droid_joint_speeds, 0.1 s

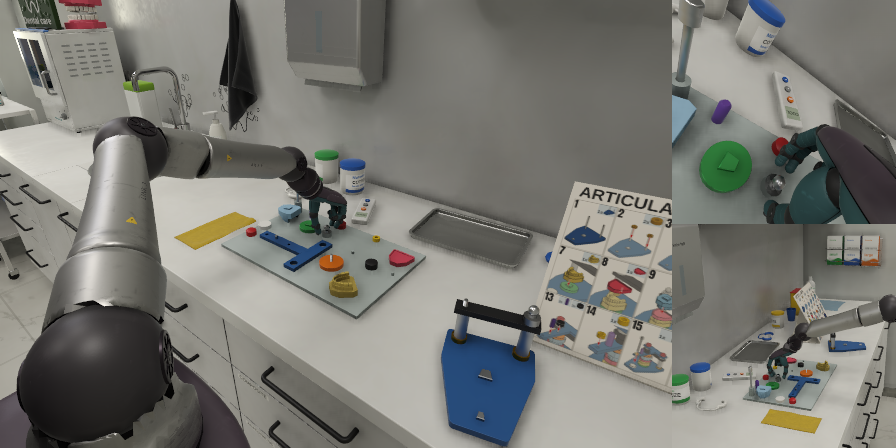R joints -55 74 -58 64 49 34 17, 701 287 40, 1 0 -100, 99 -15 1, 39, tips 15 20 125, 24 74 125, 7 74 125, -10 40 66, -21 39 60. Torso joints 680. Base. Camera -3 -321 549, 68 56 -48, 63 -78 -1

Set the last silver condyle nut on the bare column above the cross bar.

[-0.03, 0.04, -0.05, 0.01, 0.09, 0.01, -0.03, 0.59, 0.000, 0.000, 0.000, 0.000, 0.000, 0.000, 0.000, 0.000, 0.000, 0.000, 0.000, 0.000, 0.000, 0.000, 0.000, -0.003, 0.000, 0.000, 0.00]
